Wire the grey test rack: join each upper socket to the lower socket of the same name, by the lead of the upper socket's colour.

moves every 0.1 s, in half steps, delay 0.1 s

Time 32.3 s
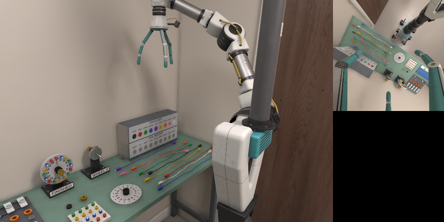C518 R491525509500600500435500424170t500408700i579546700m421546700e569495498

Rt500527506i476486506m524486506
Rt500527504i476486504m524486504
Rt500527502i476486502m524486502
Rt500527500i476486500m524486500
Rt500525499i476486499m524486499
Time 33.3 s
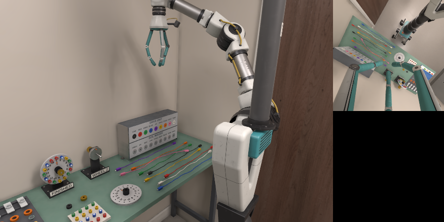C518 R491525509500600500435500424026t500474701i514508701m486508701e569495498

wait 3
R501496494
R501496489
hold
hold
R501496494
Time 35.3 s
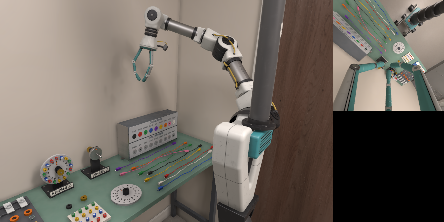C518 R467550519477597491467484407019t500478700i511507700m489507700e567511514

R421612523502462534500
R425614520502462534500
R429616516504464535500
R433618511506466536500
R438620507507466536500
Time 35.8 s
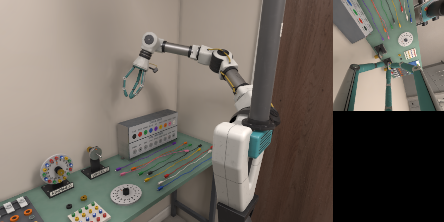C518 R450572524459590484496480402019t500478700i511507700m489507700e567528524

R442622502509468537500
R447624500509468537500
R453626496511470538500e521602536
R460628491513472539500e523606532
R466628487517472541500e527604528
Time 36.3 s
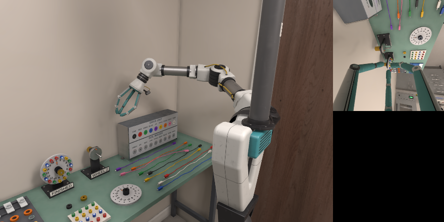C518 R439594524444580478520487403019t500478700i511507700m489507700e568543531

R475628482519474540500e529610524
R483626479521476540500
R492624474522480539500
R500620471525482538500
R510614469527484537500
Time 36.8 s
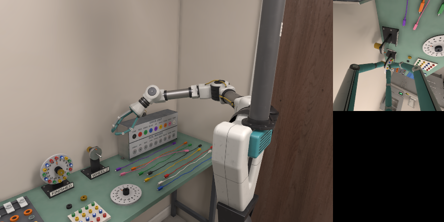C518 R432619521429566476538508408019t500478700i511507700m489507700e573564535

R518610466532484537500
R526598463532486535500
R531588461535486534500
R534576460536486532500
R538566460537486530500
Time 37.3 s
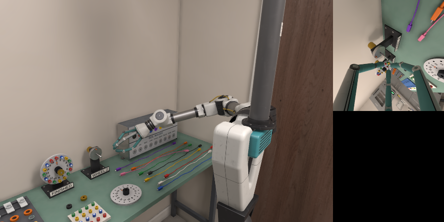C518 R435642515416550480543539418019t500478700i511507700m489507700e584588535

R539550463538486528500
R542538466538486526500
R542524471539486525500
R544516481538486522500
R546508490538486518500
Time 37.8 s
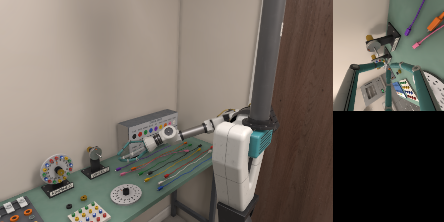C518 R442650509410540482541563434019t500478700i511507700m489507700e594602531

R549504503537486515500
R556502512538486513500
R564504523540484509500
R575506532541482506500
R583506540543480502500
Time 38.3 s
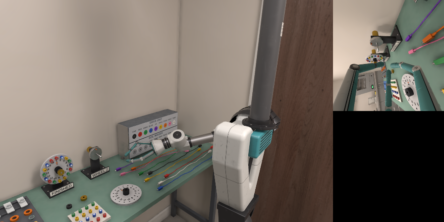C518 R452652511408535483539582457019t500478700i511507700m489507700e607613524

R589510541543478498500
R587510540542476495500
R574510530534478493500
R557508520526482492500
R535504510516488494500
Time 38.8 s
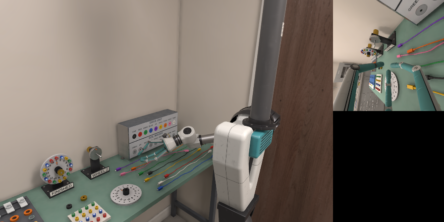C518 R469654519411541480544589488019t500478700i511507700m489507700e621611520

hold
hold
hold
hold
hold
hold
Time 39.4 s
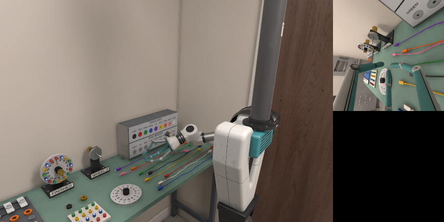C518 R474656520413545478547588496019t500478700i511507700m489507700e624609520

hold
hold
R498496499
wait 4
B504501500
B517502500
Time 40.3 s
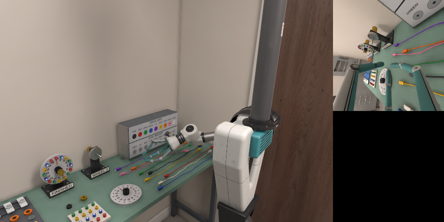C518 R474655521413545478547588496019t500478700i511507700m489507700e624609521

B532502500
B541502500
B540502500
B530502500
R503494493 B515501500
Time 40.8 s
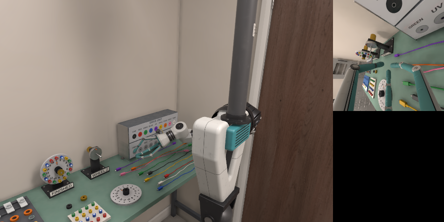C518 R459656532413545478547588496019t500478700i511507700m489507700e610609530

hold
hold
hold
hold
hold
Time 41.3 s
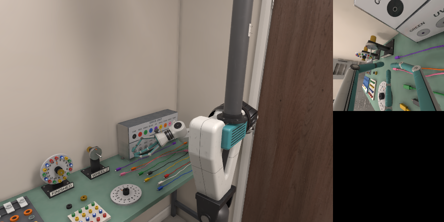C518 R458656533413545478547588496019t500478700i511507700m489507700e607609532

hold
R506486505
R515476520500502500500
R530472540501508498500
R543476555501518498500
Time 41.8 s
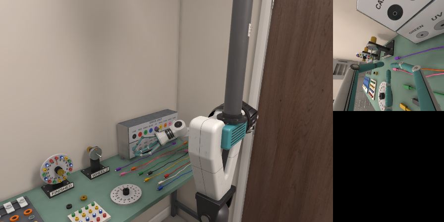C518 R459654534413545479547588496019t500478700i511507700m489507700e608608532

R550484563504532495500
R551492561505544494500
R541496550503544495500
R529494533502538496500
R519496522501530498500
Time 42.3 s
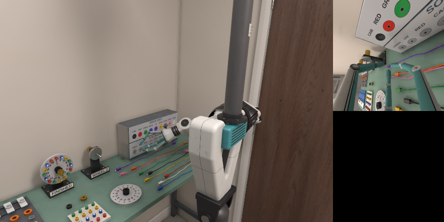C518 R468652548412548500548587487019t500478700i511507700m489507700e616596533

R516496514502524496500
R514496513502522496500
R514498513500522496500
R515500516500524496500
R520502524501534494500
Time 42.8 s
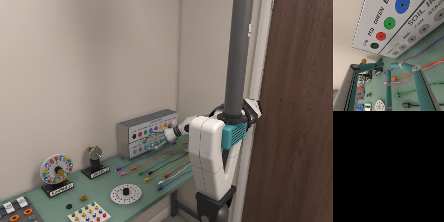C518 R472652553414549515546586480019t500478700i511507700m489507700e617586535

R528502535501544494500
R533500548501554494500
R539500560502564492500
R542500568502574492500
R545502574500580491500
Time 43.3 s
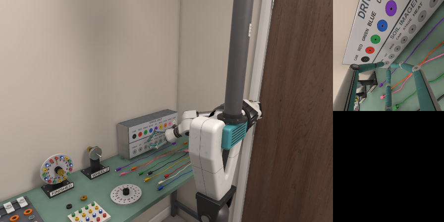C518 R479654563426554540542584465019t500478700i511507700m489507700e618589534

R545504574500582491500
R547506575498582490500
R545510574496582489500
R545512574493582490500e415568507
R544514573493582492500e406550514
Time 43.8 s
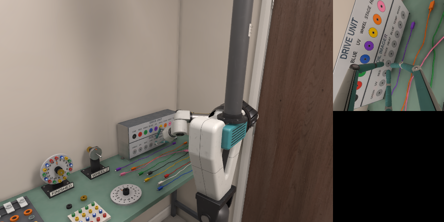C518 R491657582465559573519581444019t500478700i511507700m489507700e605605535

R543516575493582492500e399528519
R542516576493580492500e395514522
R542518576490580493500e397508519
R542520576490578493500e399498518
R543524575491570496500e412484519
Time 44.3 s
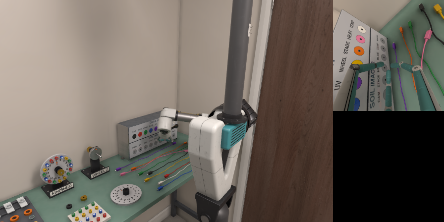C518 R501661597506564576492577436019t500478700i511507700m489507700e589609538

R542528572493558497500e430472518
R542534568496540498500e455466517
R540538558498526499500e476468513
R530538540e489476510
R520532524e495484506
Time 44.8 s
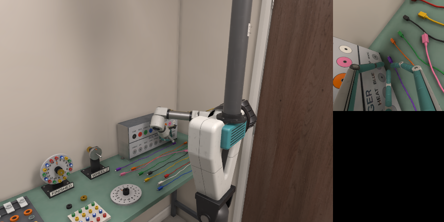C518 R511668610532567567473574439019t500478700i511507700m489507700e575604542

R510520511
hold
R501502498
hold
hold
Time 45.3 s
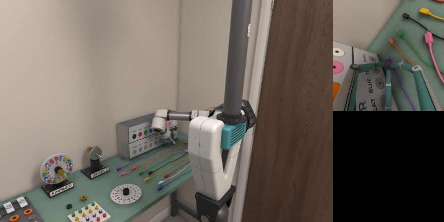C518 R513672613532567567472574440019t500478700i511507700m489507700e575602543

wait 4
R501496498
hold
hold
R505508509e497496501
R508520517501498503500e498492504
R510530522e499494502
R509530519
R510524516
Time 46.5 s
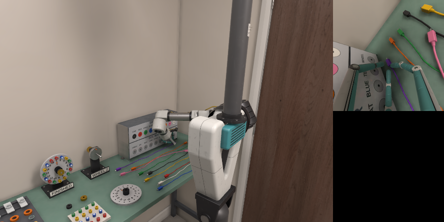C518 R514675615532567567472574439019t500478700i511507700m489507700e575601543

R508516510500500500500
R508508506
hold
Ri501501501
Ri501503501m499503501
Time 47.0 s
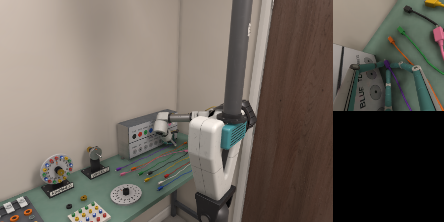C518 R515678618531567567471574439018t500478700i511505699m489505699e574601543

Ri502504501m499504501
Ri503505502m499505502
Ri492499500m510499500
Ri490498500
Ri489498498m512498498
Ri486497496m514496495
Ri484497494m516496494
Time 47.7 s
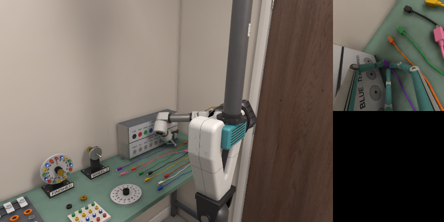C518 R515678618531567567471574439013t500478700i508504700m493504700e574601543

Ri483497494
hold
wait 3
R507484485i492498496m508498496
R511470472500498500500i488497494m512497494
R511456448500492500500i486497493m514498493
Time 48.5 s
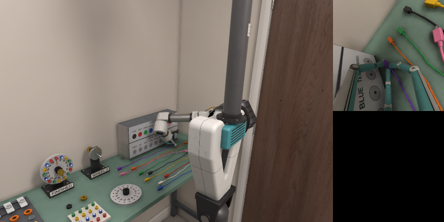C518 R516678617531567567471574439012t500478700i507502699m493502700e575601543

R507448426500484500500i482497492m517498492
R497450411500470500500i479498492m521498492
R488454402500456500500i475498491m524498491
R477462397500444500500
R470468394500438500500
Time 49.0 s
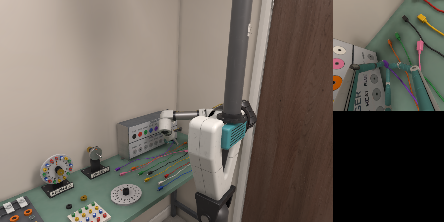C518 R514668601515567573485574435011t500478700i506503698m493502698e589596543

R463472393498434499500
R458476395498432499500
R455478398498432499500
R452482399500432500500
R448484403500432500500
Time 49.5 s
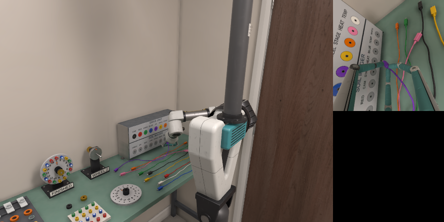C518 R505664583485567572513574434011t500478700i506503698m493503698e600591542

R443486408500432500500
R436490414500432500500
R428494423500432500500e521478497
R418502438500438500500
R411508459500448500500
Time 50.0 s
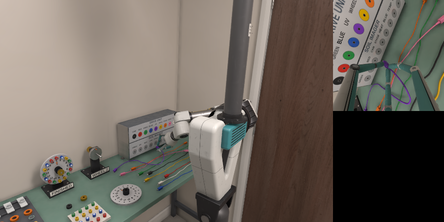C518 R490663565454567558542574447011t500478700i506503698m493503698e607588540

R411520483499464502500
R417526504499478502500
R433524516
R451518520
hold
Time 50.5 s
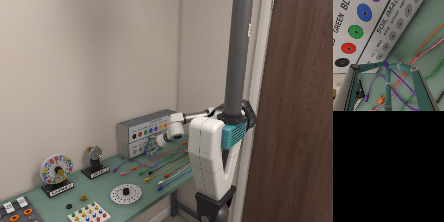C518 R472668563443567547552574457011t500478700i506503698m493503698e598592542

R488502508
hold
hold
R499498497
hold
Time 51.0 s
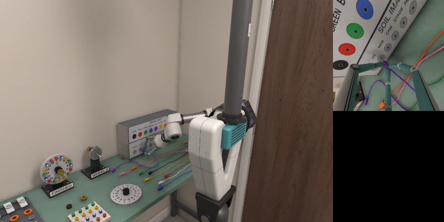C518 R471668564443567547552574457011t500478700i506503698m493503698e596592542

hold
hold
hold
hold
R498500499504504502500
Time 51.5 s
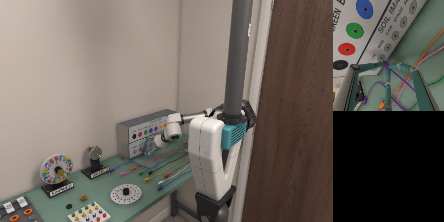C518 R471668564443567547552574457011t500478700i506503698m493503698e596592542

R493502501506508505500
R489502504506508507500
R489500504505506504500
R490496507
R490496507
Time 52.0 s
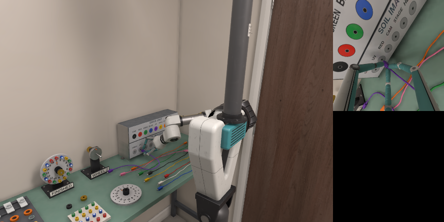C518 R469669566443564551548577457011t500478700i506503698m493503698e595594542

R488496508
R487496509
R483494512i495498499m506498499
R482494516i492496498m510496498
R482494516i489492497m514493497
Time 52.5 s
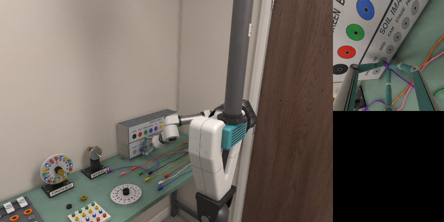C518 R467669567444565551548576457014t500478700i507506699m492505699e593595542

R484494517i484488494m516490495
R482492516i484483492m517487493
R481492518i483480490m518483490
R481490518
hold
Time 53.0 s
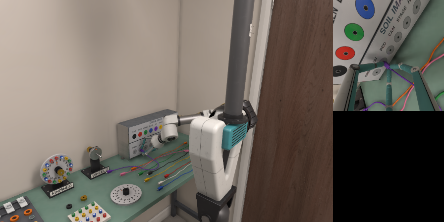C518 R467670568444566551549575456014t500478700i507506699m493506699e591596543

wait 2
R481486518
R480484519
R480482519i494493498m506494498
R479482521i490489496m510490496e494492504
R480484519i486483494m514485494
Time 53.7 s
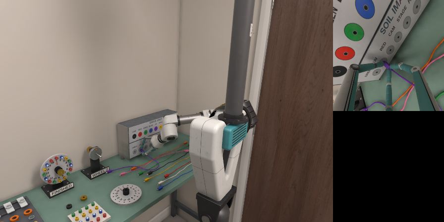C518 R466669568444566551549575456016t500478700i507508699m492507699e591595543

Ri488477493m513479493
Ri489474492m512475492
Ri489474491m512473491
hold
hold
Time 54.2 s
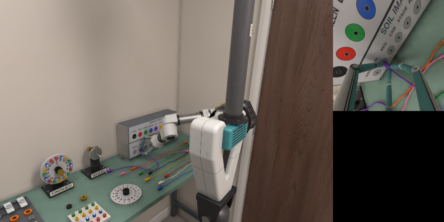C518 R466669568444566551549575456014t500478700i508503698m491500698e591594543

hold
R492494503i492498500m509515501
R510504483t500496501i497512503
R515504481t500494502i498510502m502514503
R515508481t500492502i497508501
